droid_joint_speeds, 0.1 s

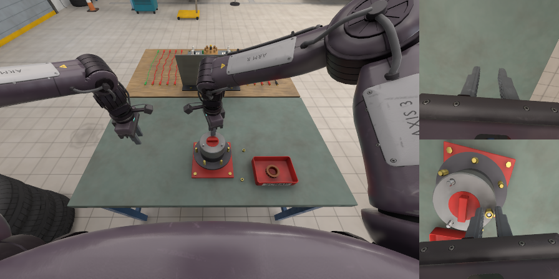R joints 114 2 -130 82 -54 29 -116, 523 -9 183, 0 0 -100, 95 30 0, 19. L joints 116 52 -126 103 -71 11 -127, 479 288 193, 0 0 -100, -100 -9 0, 30. Torso joints 786. Base. Head 0 55. Camera 129 2 686, 57 0 -82, 0 -100 0

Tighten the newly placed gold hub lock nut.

[0.19, -0.16, -0.31, 0.07, 0.34, 0.17, -1.56, 1.00, 0.00, 0.01, 0.00, 0.00, 0.00, 0.00, 0.00, 0.73, -0.001, 0.000, 0.000, 0.00, 0.00, 0.00]
